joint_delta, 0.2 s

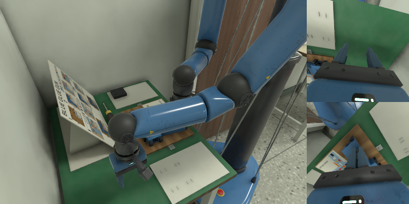R joints -42 0 101 0 -100 66, 342 23 852, 0 0 -100, 41 91 0, 8. L joints -2 29 62 0 -91 -82, 608 202 862, 0 0 -100, 99 11 0, 56. Torso joints 752. Base. Camera 660 542 1432, -28 -73 -62, -93 37 -1

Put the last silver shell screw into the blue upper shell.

R500500491500509500492 B500500500
